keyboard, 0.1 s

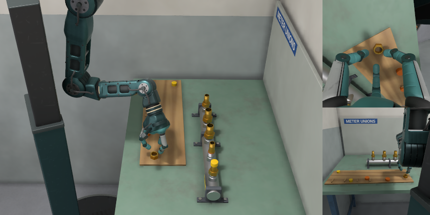R -19 1073 1195, 0 100 1, -53 -1 85, 42, tips 0 -29 153, 25 15 152, -25 15 153. Base. Camera 1960, 0 60 80, 100 0 0

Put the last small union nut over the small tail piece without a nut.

> a2 f3
